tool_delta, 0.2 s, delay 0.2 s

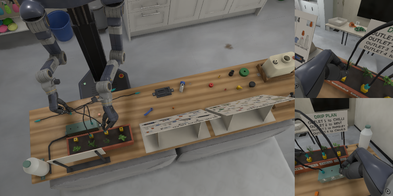R -447 1214 468, 60 78 -17, -27 0 -96, 0, tips 15 39 125, 16 54 126, 6 45 63, -10 43 56, -22 42 51. L -232 1236 375, -42 70 -57, -81 0 59, 0, tips 15 -39 125, 16 -55 126, 6 -45 63, -10 -43 56, -22 -42 51. Base. Camera 2206, 1 91 42, 100 -1 0

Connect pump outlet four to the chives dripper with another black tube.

R500500500t501513496i502488496m500500501r500500500l500500500 L498504500505499505500t501487496i502513496m500500501r499500500l500500500 B500500500
